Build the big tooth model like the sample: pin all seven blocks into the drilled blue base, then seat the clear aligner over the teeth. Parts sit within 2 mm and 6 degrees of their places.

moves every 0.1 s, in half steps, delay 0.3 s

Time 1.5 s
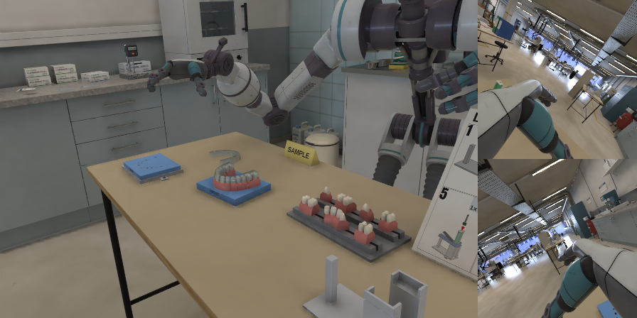C520 R455542529498541409404475491119t521486652i530630654m506630655e534592661 L582532412410539519522504597119t521513652i530370654m506370654e710598457

hold
R500502500 L500498500
L500494500
R500502500e508494501 L500486500e498490502
Re512490500 L500480500e497482505
Re514486500 L500474500e499476504
R500504500e516486502 L500474502500500500500e499474504
R500502500e518482501 L500468500e499470504
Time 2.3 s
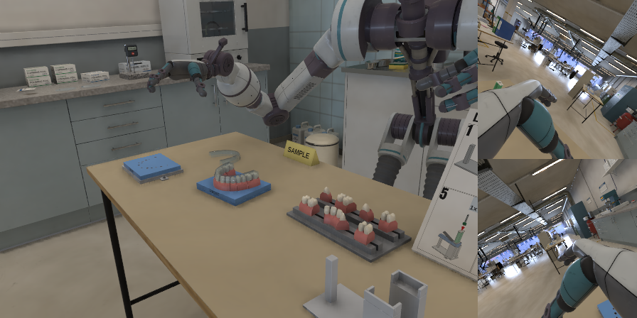C520 R455543529498541409404475490119t521486652i530630654m506630655e534592661 L582531412410539519522504597119t521513652i530370654m506370654e710597457

R500504500e520480501 L500464500e499466504
Re522476501 L500460500e499460504
Re524474500 L500458500e499458506
Re524472500 L500456500e499456506
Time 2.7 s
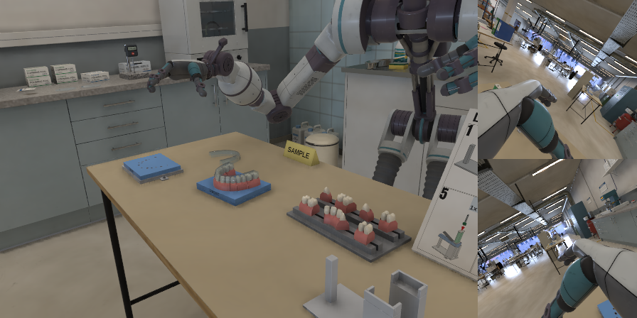C520 R455543529498541409404475490119t521486652i530630654m506630655e538589661 L582524412410539519522505597119t521513652i530370654m506370654e709591458

Re525470502 L500456500e499456506
Re522470501 L500454500498500500500e499454508
Re522468501 L500456500e501454510
Re522468501 L502458500e502454512
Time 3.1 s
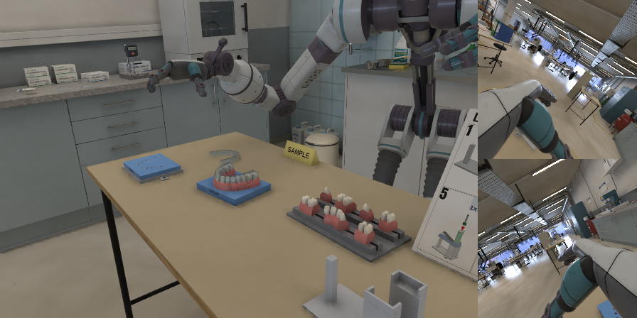C520 R455543529498541409404475491119t521486652i530630654m506630655e543583661 L582515412410539519522505597119t521513652i530370654m506370654e709582458

Re522466501 L502460500e500456512
Re518468501 L500466500e500460514
R500500500e514472500 L500470500e500464512
Re512476500 L500476500e500470510
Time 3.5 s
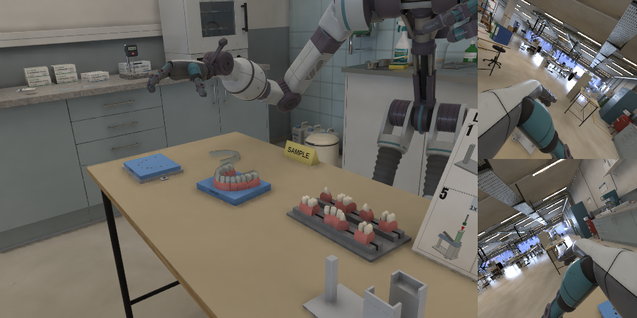C520 R455543529498541409404475490119t521486652i530630654m506630655e548576661 L582505412410539518522506597119t521513652i530370654m506370654e708572460

R500498500e510482499 L500482500e499476508
R500496500e506486499 L498488500502500500500e499482508
R500496500e504490499 Le499488506
Re500494500 L500498500
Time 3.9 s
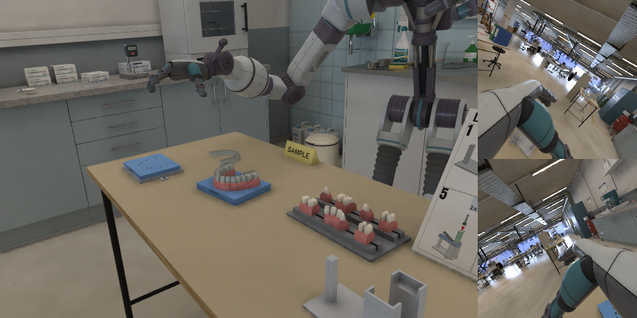C520 R455543529498541409404475490119t521486652i530630654m506630655e551570662 L582498412410539518522506597119t521513652i530370654m506370654e708564463

L500504498
hold
hold
hold
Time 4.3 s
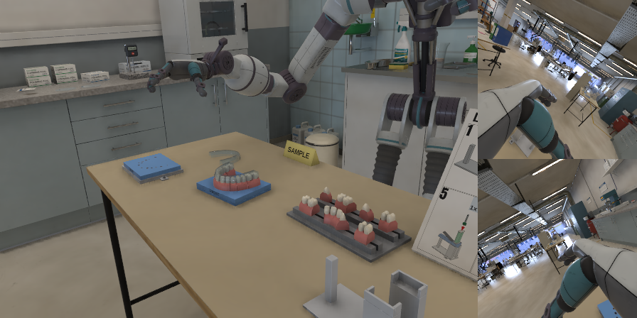C520 R455543529499541409404475490119t521486652i530630654m506630655e553568661 L582497412410539519522505597119t521513652i530370654m506370654e709562465

hold
Ri499500500m500498500
Ri497500500m500476498
Ri494500500m500446482
Ri493500499m502434454
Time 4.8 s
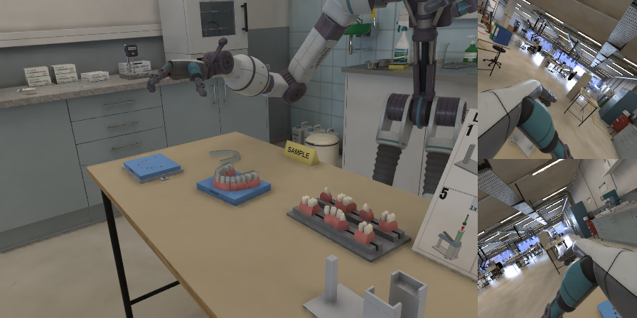C520 R455543529498541409404475490119t521486652i530630654m506630655e552568661 L582498412410539519522505597119t521513652i530370654m506370654e709562465

Rm503453449
Rm502480464
hold
Rm500498492
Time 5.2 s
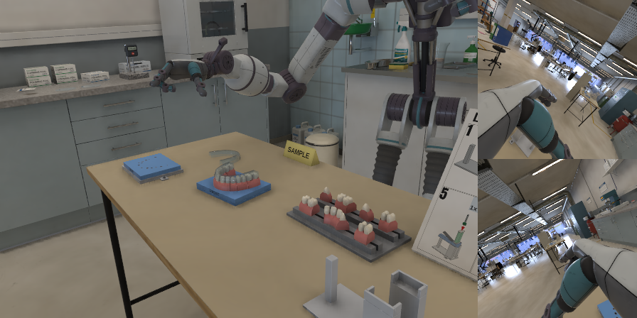C520 R455543529498541409404475490089t521486652i523627654m507564622e552568661 L582497412410539519522505597119t521513652i530370654m506370654e709562465

Ri499499500m500500494
R505502495502500500500t500503501i499496501
R512504486504500499500t500507501i500493500
R524508472508498499500t500510501i500493499
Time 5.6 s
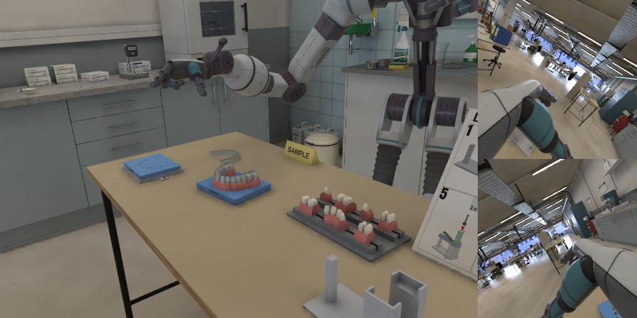C520 R455543529498541409404475490083t521486652i522625654m508554595e552568661 L582497412410539519522505597119t521513652i530370654m506370654e709562465

R540512458512498500500t500511500i500492499
R560520440518496499500t500510500i500492499
R575526422524496498500t500510500i500491500
R585528408526494498500t500510500i500490500
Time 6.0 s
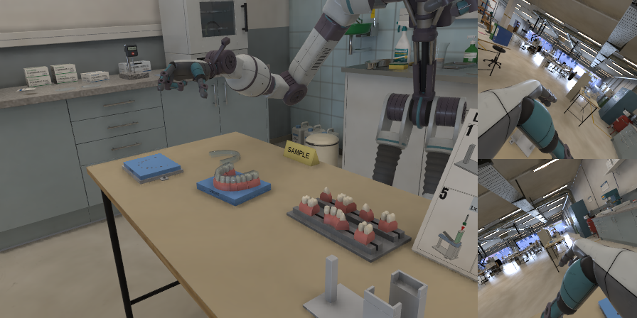C520 R459544525499545411404476489069t522495653i521615655m508554593e553569659 L582497412410539519522505597119t521513652i530370654m506370654e709562465

R591530404528494500500t500511500i500490500
R593530403531492501500t500511500i500489500
R595530403531492501500t500511500i501489500e483510416
R593532403531492501500t500510500i500494500
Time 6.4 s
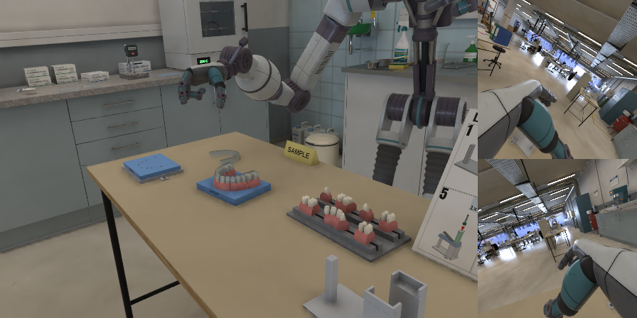C520 R475551508503559419404480482051t522508653i521603655m508554593e554575646 L582497412410539519522505597119t521513652i530370654m506370654e709562464

R593534403531492501500t500510500i500495500
R594534401531492501500t500499500i500499500
R594530401531490503500t500504499i501491499m500500498e494500390
R594530401529490504500t499500500i500499500m500500501e496494389
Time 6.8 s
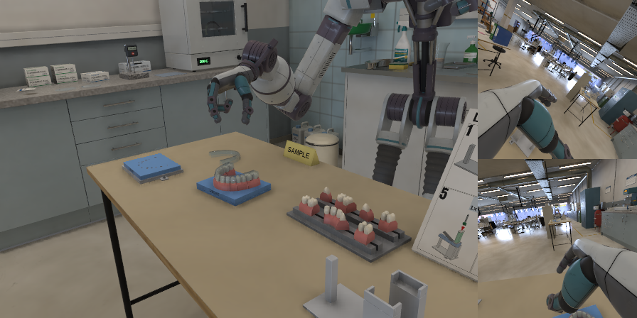C520 R495558487506575435405484473032t522521653i522592655m508554593e552579627 L582497412410539519522505597119t521513652i530370654m506370654e709562465

R593532403529490506500t500504500i500499500m500500501
R593534403529490506500i500499500
R594534401529490506500t501511498i501488498m500500497e516484378
R596534399529490506500t500501500i500500501m500501500e491466384
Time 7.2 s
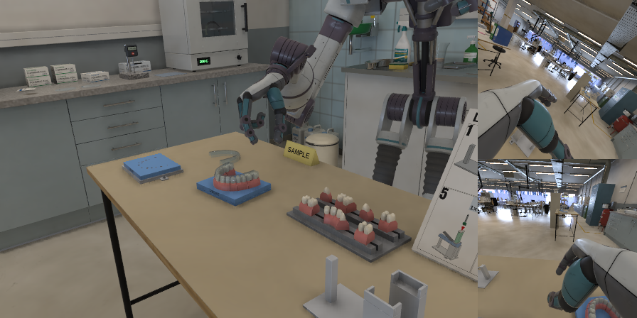C520 R515566466508588453407489464027t521524653i522588654m508554592e551579604 L582497412410539519522505597119t521513652i530370654m506370654e709562465

R594534401529490508500t500503500i500499500e467444388
R589534404527490508500t499497501i499506501m500500502e477440388
R589536406527488508500e513450385
R584538415525490506500e539464393
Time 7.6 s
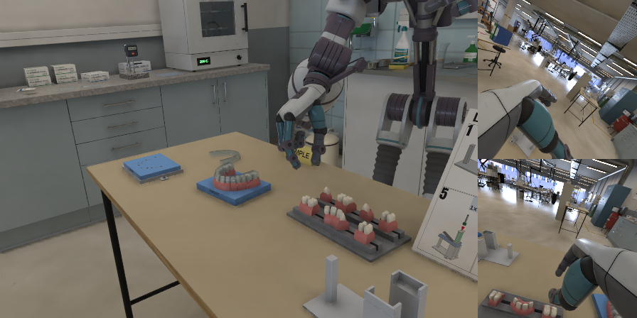C520 R536574445506596474411494455020t522530652i523585654m508554591e552576579 L582497412410539519522505597119t521513652i530370654m506370654e709562465

R576536424521490507500t500499500e547470410 L504498499500500500500
R555536445515492506500e539480439
R529532467507496503500e526490468
R510524486
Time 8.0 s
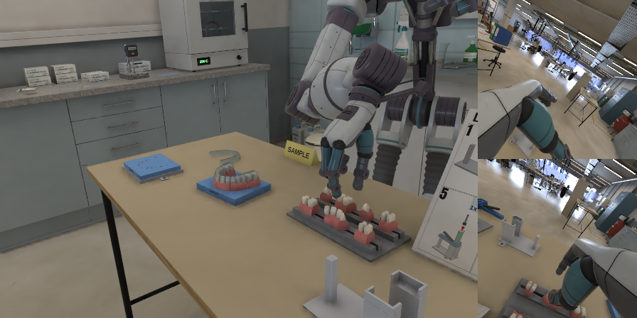C520 R554583426502600494415499448023t521528653i522588655m508554593e553565554 L582497412410539519522505597119t521513652i530370654m506370654e709562465

R502510498
hold
R500500500500500500500 L500500500
hold
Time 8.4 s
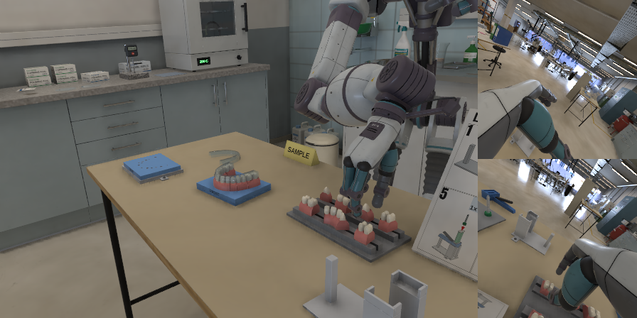C520 R560588420500600500416500445023t521528653i522588655m508554593e559562545 L582497412410539519522505597119t521513652i530370654m506370654e709562465

R500500500
R506506499500498500500
R517516493
R519528491500498500500
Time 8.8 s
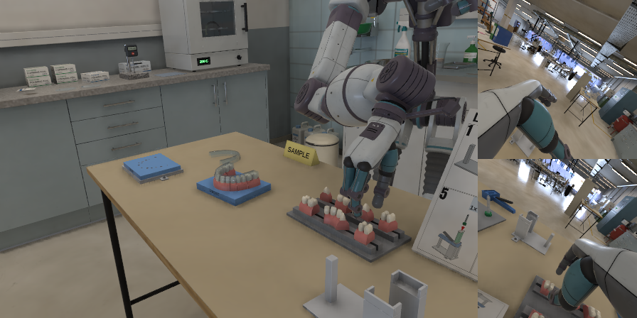C520 R560588420500600500416500445023t521528653i522588655m508554593e559562545 L582497412410539519522505597119t521513652i530370654m506370654e709562465

R511540494
R504544499
R500544500498500500500i500499500
R498532500t500504500i500496500
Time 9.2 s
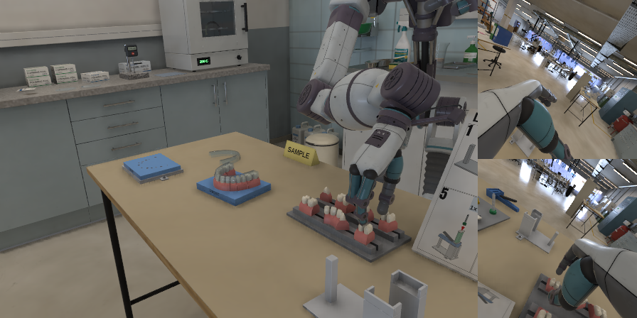C520 R563593419500600500417500444023t521528653i522588655m508554593e561562545 L582497412410539519522505597119t521513652i530370654m506370654e709562465

R500516500t500505500i500495500
Ri499500500
Rt500504500i500501500
Rt500503500
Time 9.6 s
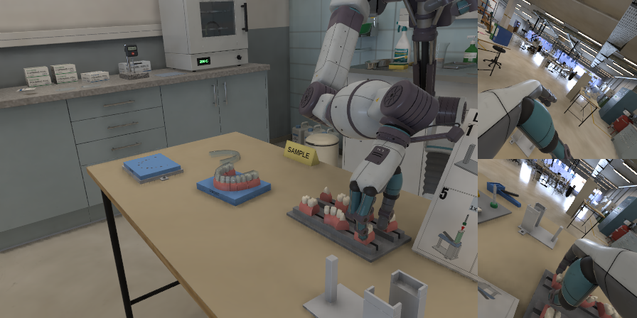C520 R563600419499600499417499444020t521530653i522586655m508554593e563565546 L582497412410539519522505597119t521513652i530370654m506370654e709562465

Rt500503500
Rt500503500
Rt500503500
Rt500503500
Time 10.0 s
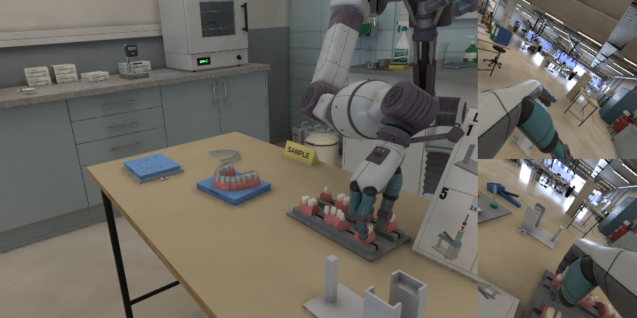C520 R563600419499600499417499444016t521535653i522587655m508554593e563565546 L582497412410539519522505597119t521513652i530370654m506370654e709562465

Rt500503500
Rt500503500
Rt500503500
Rt500503500
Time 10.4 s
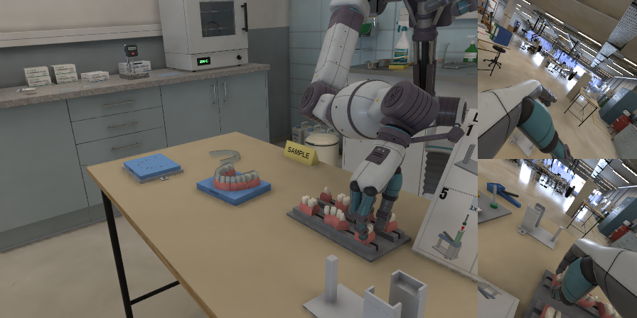C520 R563600419499600499417499444012t522538653i522587655m508554593e563565547 L582497412410539519522505597119t521513652i530370654m506370654e709562465

Rt500503500
Rt499503500
R500504500t499503500
R500484500t500503500e491494495
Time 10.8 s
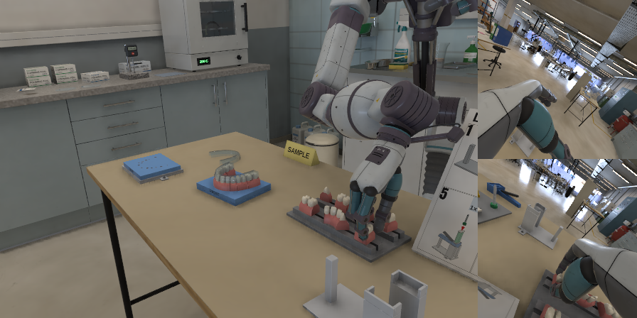C520 R563600419499600499417499444008t522542653i522587655m508554593e563565547 L582497412410539519522505597119t521513652i530370654m506370654e709562465

R498460502t500503500e485488492
R484434515502496500500t500503500
R466424531502490500500t500503500
R441442553500486498500t500503500
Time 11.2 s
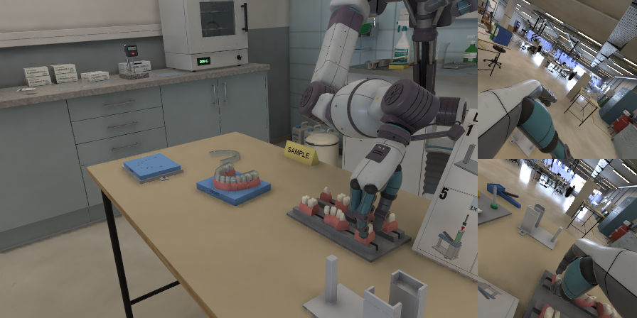C520 R563598419499600499417499444005t521545653i522587655m508554593e563565546 L582497412410539519522505597119t521513652i530370654m506370654e709562464

R418466571500480498500t500503500e422502574
R401486584502476500500t500503500e411502596
R396494588502474500500t500500499i500496499e413500606
R397504592502474498500t500499500i500499500e420496613
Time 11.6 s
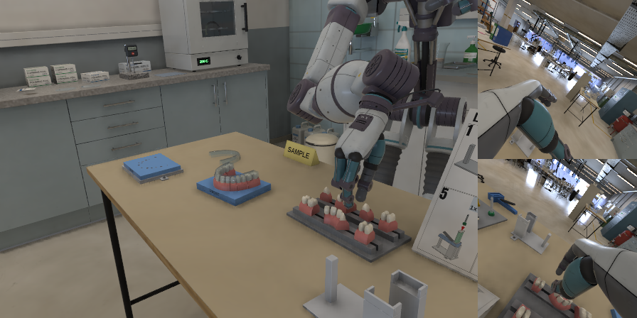C520 R554585427499600499422499438001t522549653i523587655m508554593e554563551 L582497412410539519522505597119t521513652i530370654m506370654e709562464

R399502592502476498500t499501500i500496500e424488616
R396500590500476498500e428480616
R397502592500474498500t500502500i501495500e433474617
R395502593500474498500i500495500e438468614
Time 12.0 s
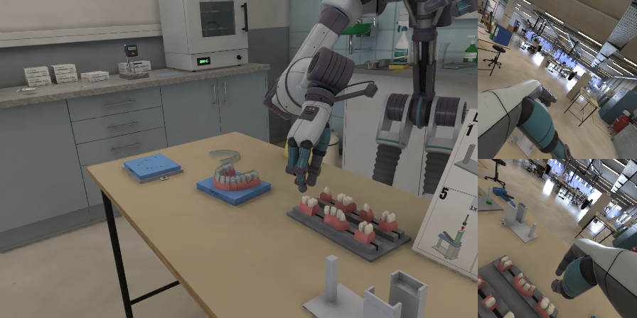C520 R533584446499600499435499424000t522550653i523585655m508554593e536563573 L582497412410539519522505597119t521513652i530370654m506370654e709562464

R394500591500474500500i500495500e444460612
R396502590500474500500i500495500e448454609
R396502590500474498500i501495500
R396502590500476498500i501495500
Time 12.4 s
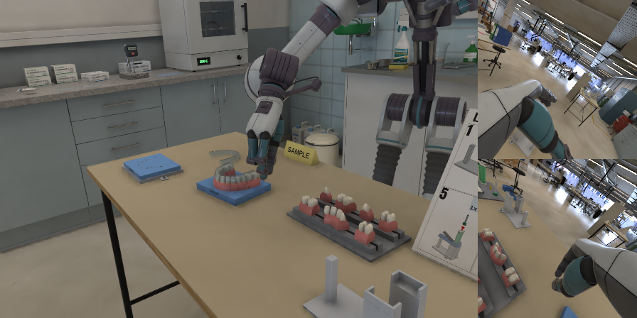C520 R511584466499600499451499413000t521552653i523580655m508554593e522558598 L582497412410539519522505597119t521513652i530370654m506370654e709562464

R394500591500476498500i501495500
R395502593500474498500i500495500
R395502593500474498500i500495500
R394502591500476498500i501495500
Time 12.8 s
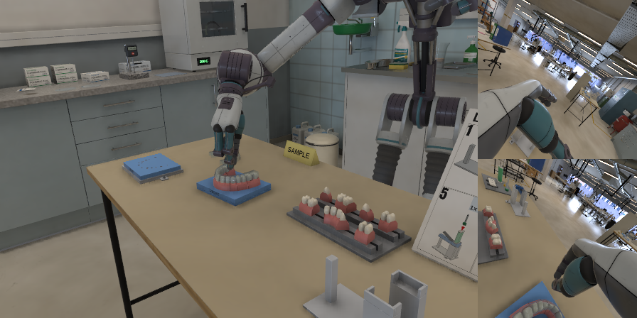C520 R489584485499600499468498405000t521552653i524574655m508554593e513547620 L582497412410539519522505597119t521513652i530370654m506370654e709562464

R396500588500476498500t500499500i501495500
R396502590502476500500t500504499i500496499m500500499
R396500590500474500500t501509498i501492497m500500496
R398502588500474500500t501508498i501494498
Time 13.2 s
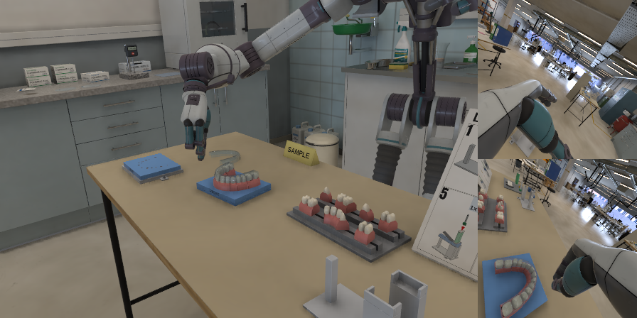C520 R468584505499600499487498401000t521551653i525569656m508554593e507536636 L582497412410539519522505597119t521513652i530370654m506370654e709562464

R400502586502476500500t500504499i500497499m500500496
R410506576502478500500m500500496
R423510566500480500500t500503499i501497499m500500496
R446516546502486500500
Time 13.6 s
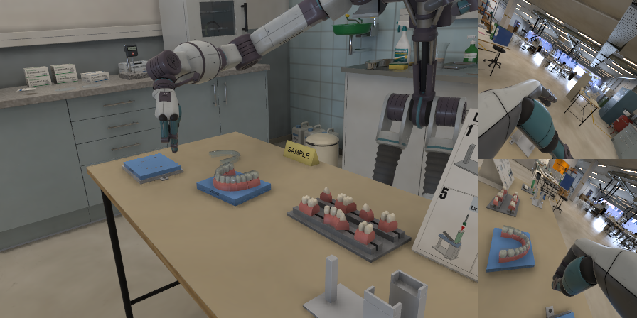C520 R446584524500600498506498400000t521552653i525568655m508554589e505529643 L582497412410539519522505597119t521513652i530370654m506370654e709562464

R469518525502494502500
R487514510502498502500
R495506505
hold
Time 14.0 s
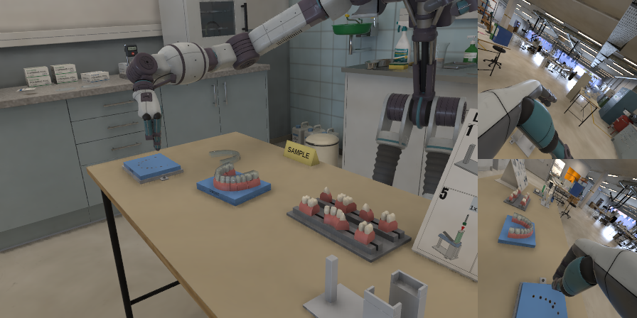C520 R431587537501600497518497402000t521552653i525568655m508554585e503527639 L582497412410539519522505597119t521513652i530370654m506370654e709562464

R500502500t500502499
hold
hold
R516488487500502500500i500497499m500500501
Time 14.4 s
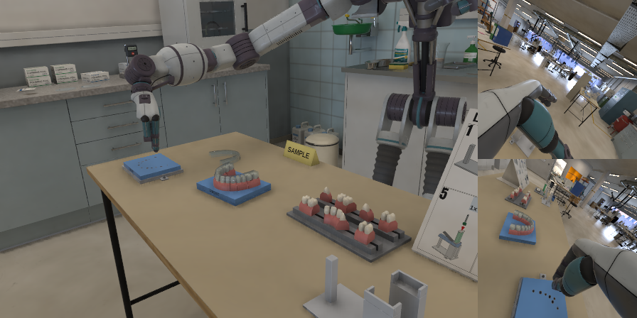C520 R430588538500600498519498402000t521552653i525568655m508554585e503528638 L582497412410539519522505597119t521513652i530370654m506370654e709562464

R534480471500508500500t500497500i499502500m500500502
R555480451500514500500t500485500i498514501m500500505
R577488434500518500500t501481500i498520500m500500507e506502515
R591494418500522500500t500480500i498517500m500500503e505506509
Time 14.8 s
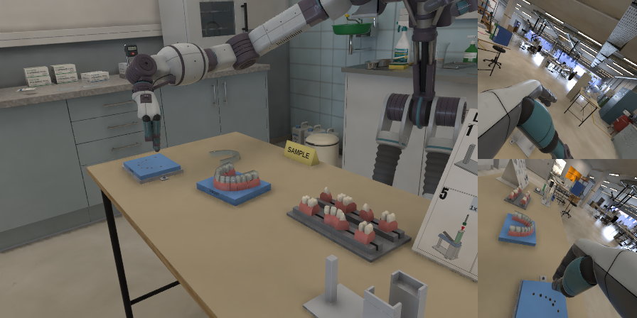C520 R432587536500600498518498402000t521551653i525568655m508554585e503528639 L582497412410539519522505597119t521513652i530370654m506370654e709562464

R598500413500524500500i499510499m500500503
R602504410500526498500
R601498408498526500500
R602498410498524500500
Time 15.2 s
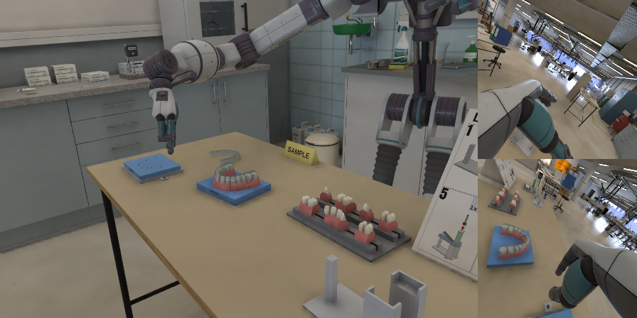C520 R449584521499600499503499400020t521531653i523587655m508554591e505528642 L582497412410539519522505597119t521513652i530370654m506370654e709561464

R604502410498524500500
R602500410500526500500
R602500410500526500500
R601500408500524500500
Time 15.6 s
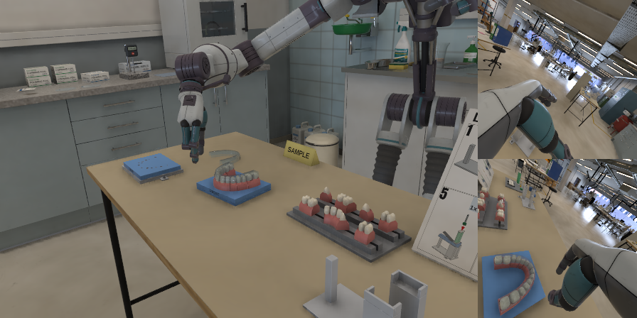C520 R471585501500600499484499401024t521527653i522589655m508554593e507534636 L582497412410539519522505597119t521513652i530370654m506370654e709562464

R602500410500524500500
R602500410500524500500
R602502410500526502500
R601502408500526502500
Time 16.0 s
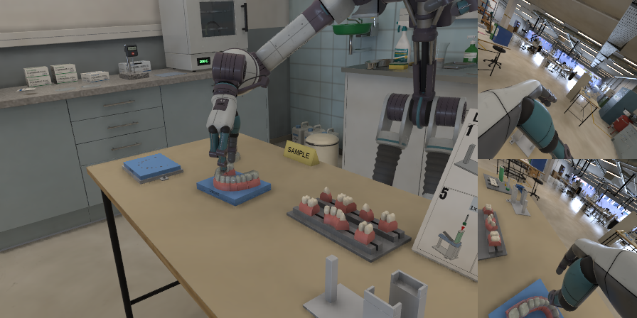C520 R492584481500600500465500406024t521527653i522589655m508554593e511545621 L582497412410539519522505597119t521513652i530370654m506370654e709562464

R601500408500524502500
R602500410500524502500e556528388
R602500410500524502500e562522388
R602502410500526502500e570516384
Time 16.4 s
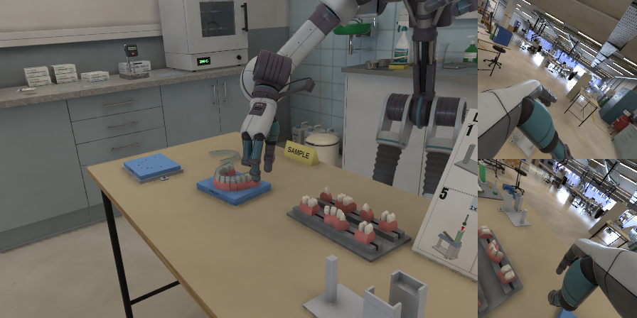C520 R513585462500600499448500415024t521527653i522589655m508554593e521556599 L582497412410539519522505597119t521513652i530370654m506370654e709562464

R604502410502526502500e576512384
R602504410502524502500e578504387
R596504413500524500500e581498393
R585510422500520500500e577494410
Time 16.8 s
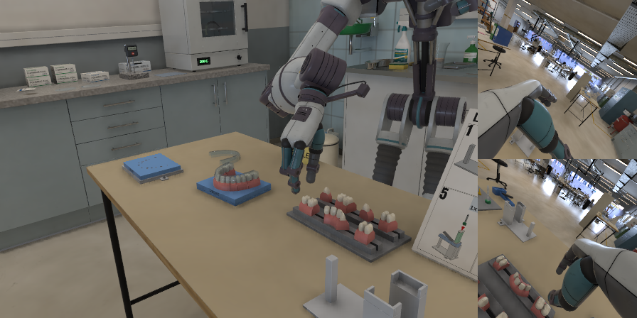C520 R535584442500600499432500426024t521527653i522589655m508554593e534561575 L582497412410539519522505597119t521513652i530370654m506370654e709562464

R573518436500516502500e568494427
R548526458500512502500e548498454
R525528480e527502480
R507518493500502500500e509502495
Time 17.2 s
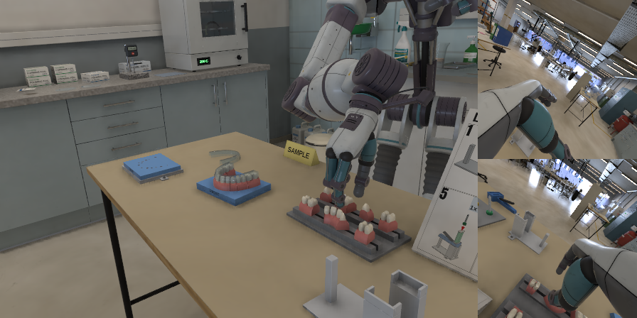C520 R554586424501600500421500438024t521527653i522589655m508554593e550561552 L582497412410539519522505597119t521513652i530370654m506370654e709562464

hold
hold
hold
R500526500
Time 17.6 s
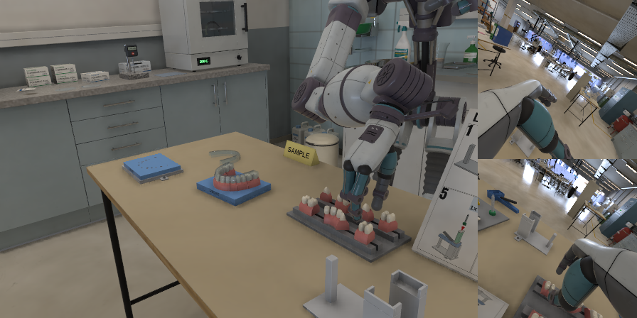C520 R560590419500600500418500442024t521527653i522589655m508554593e557561545 L582497412410539519522505597119t521513652i530370654m506370654e709562464

R500552500
R500562502
R500548500t500503500i500499500
R500528500t500506500i500496500
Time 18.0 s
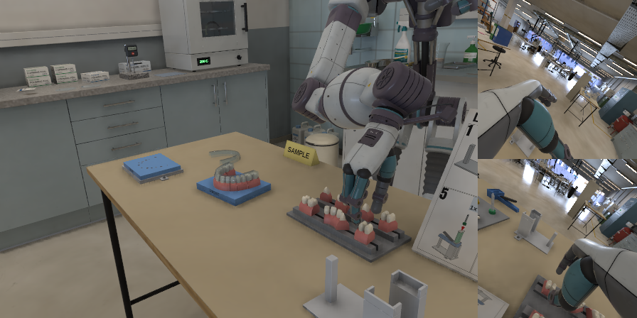C520 R560593419500600500419500442024t521527653i522589655m508554593e558562546 L582497412410539519522505597119t521513652i530370654m506370654e709562464

R500512500
R500504500t500505500i500495500
Rt500504500i500495500
Rt500503500i500495500
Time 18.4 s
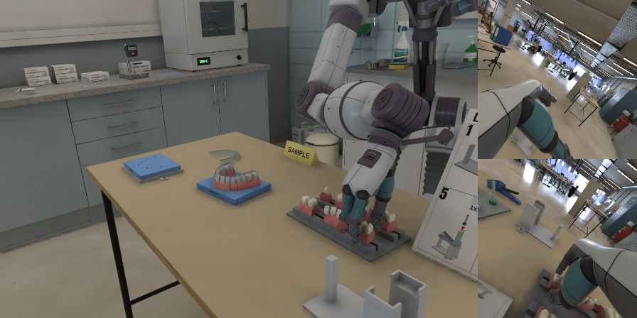C520 R560602419500600500419500442020t521531653i523587655m508554593e560564548 L582497412410539519522505597119t521513652i530370654m506370654e709562464

Rt500503500i501495500
Rt500499500i500499500
Rt500503499i500496499m500500499
Rt501507498i501493498m500500496
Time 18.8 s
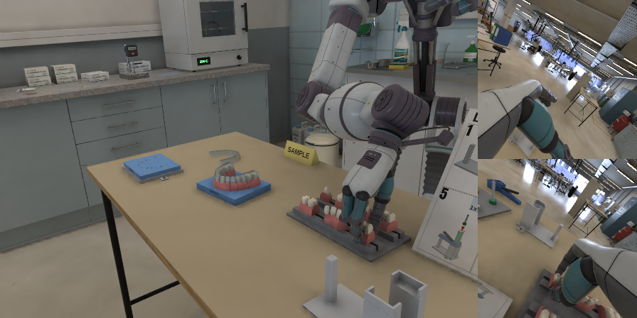C520 R560602419500600500419500442013t521535653i523582655m508554593e560564548 L582497412410539519522505597119t521513652i530370654m506370654e709562464

Rt501508498i501492498
Rt501508498i501492498m500500496
R500496500i501492498m500500496
R500476500m500500496
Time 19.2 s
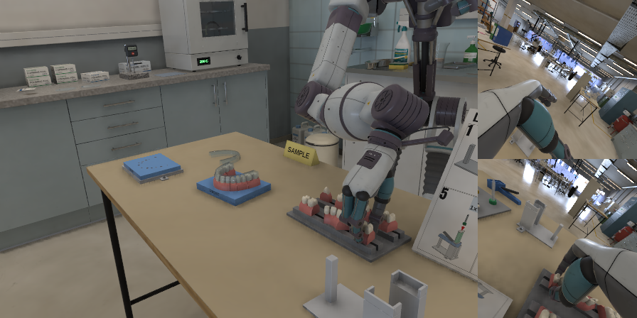C520 R560602419500600500419500442011t521536653i523581655m508554590e560564548 L582497412410539519522505597119t521513652i530370654m506370654e709562464

R498454502m500500496e487486494
R486434514500496500500e470484502
R466426529500492500500m500500496e454488519
R439442554500486500500e436496548
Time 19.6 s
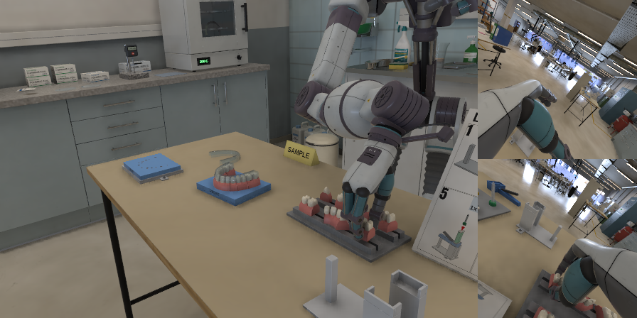C520 R560599420500600500419500442011t522536653i523581655m509554585e560564548 L582497412410539519522505597119t521513652i530370654m506370654e709562464

R416464573502480500500m500500496e422500576
R402486586502476500500e417502597
R396496588502476498500m500501498e419498607
R396498590502476498500e422492613
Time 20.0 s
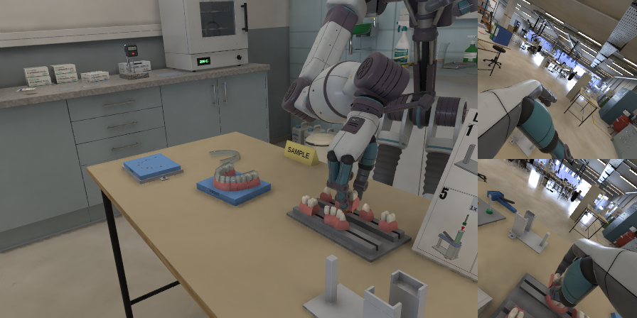C520 R551586428499600499423499436011t522536653i523581655m509554581e550562552 L582497412410539519522505597119t521513652i530370654m506370654e709562465

R396500590500476498500e426484614
R397502592500476498500e430478616
R395500593502474498500
R395500593502474498500
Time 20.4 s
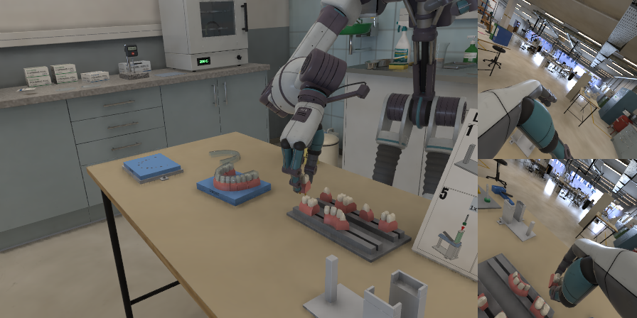C520 R529585447499600500436499423012t522536653i523581655m509555579e534561575 L582497412410539519522505597119t521513652i530370654m506370654e709562464

R394500591500476498500
R394502591500476498500
R394500591500476498500
R395500593500476498500e458442597
